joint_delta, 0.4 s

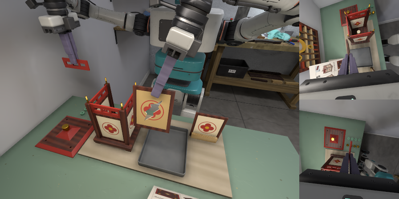R joints 122 63 -99 94 -74 109 116, 437 -372 318, 0 0 -100, -99 -11 0, 5. L joints 117 22 -98 79 -65 77 -28, 537 26 328, 18 -29 -94, -98 -11 -15, 5. Torso joints 370. Base. Camera 840 122 552, -73 -28 -62, -37 93 1

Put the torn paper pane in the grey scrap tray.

R500500500500500500500495 L416561426597390357510495 B500500500
